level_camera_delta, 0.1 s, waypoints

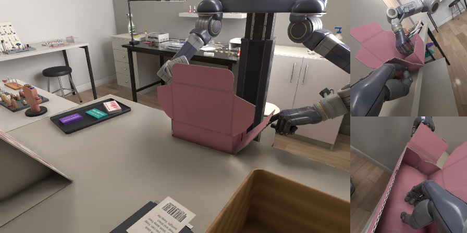R 85 442 787, -7 99 11, 71 13 -69, 26, tips 15 27 124, 21 67 126, 4 67 126, -13 68 122, -27 69 109. L 337 426 681, -31 95 6, 93 31 -19, 0, tips 33 -78 94, 28 -109 122, 5 -40 64, -10 -38 59, -22 -37 54. Base. Camera 1242, -1 45 89, 100 2 0

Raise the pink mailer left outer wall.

R500507502501499501506t500501500i501507502m500505502l500500500 L468486492495519485500t500500501i500497499m500501500r500500500l500500500 B500500500
